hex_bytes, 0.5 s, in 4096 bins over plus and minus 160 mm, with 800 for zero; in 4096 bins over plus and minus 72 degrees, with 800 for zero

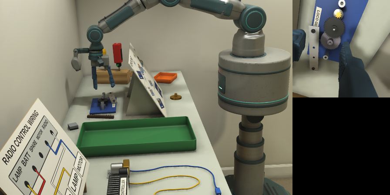R -258 556 1744, -4 100 0, -99 -4 -10, 64. Base. Camera 657, -2 34 94, 100 5 0

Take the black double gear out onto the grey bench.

8EC8509698027F58304A3800800800
